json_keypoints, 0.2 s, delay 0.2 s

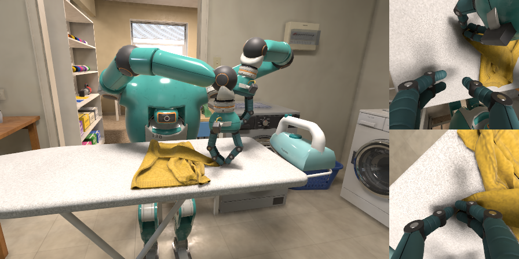R 549 132 902, 3 6 -100, -55 -83 -7, 2, tips 0 -9 143, 12 9 145, -12 11 145. L 443 193 996, -1 -24 -97, -6 -97 24, 27, tips 0 23 145, 12 -21 146, -12 -21 146. Camera 1115 -94 1165, -94 22 -28, 22 98 2
{"right": {"points": [544.9, 124.4, 1021.4, 554.9, 141.4, 902.5, 542.5, 122.7, 900.9], "thumb": [0.0, -9.3, 143.1], "index": [11.5, 9.5, 144.9], "middle": [-11.5, 11.1, 145.2]}, "left": {"points": [444.9, 222.0, 1112.4, 441.6, 170.2, 1001.7, 444.7, 215.7, 990.3], "thumb": [0.0, 22.7, 145.4], "index": [11.5, -21.3, 146.5], "middle": [-11.5, -21.4, 146.4]}}

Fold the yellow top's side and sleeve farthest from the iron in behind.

{"right": {"points": [547.9, 128.7, 1028.5, 564.1, 155.2, 910.4, 539.3, 117.6, 907.2], "thumb": [0.0, -22.0, 145.7], "index": [11.5, 19.8, 146.8], "middle": [-11.5, 20.3, 146.7]}, "left": {"points": [444.9, 221.9, 1112.4, 441.6, 169.9, 1001.7, 444.7, 215.7, 990.2], "thumb": [0.0, 23.1, 145.4], "index": [11.5, -21.8, 146.4], "middle": [-11.5, -21.9, 146.3]}}
